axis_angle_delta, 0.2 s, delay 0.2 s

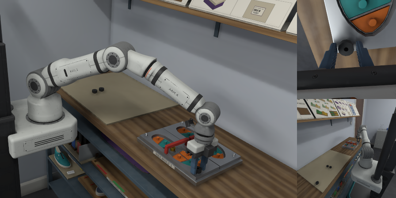R 370 -633 54, 0 1 -100, 100 -4 0, 37. Base. Camera -442 -1271 763, 59 69 -41, 78 -62 9

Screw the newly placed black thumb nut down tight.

position: 0.0 0.0 0.0; rotation: 0.00 0.00 1.00 13.5; gripper: 0.0
base: 0.0 0.0 0.0
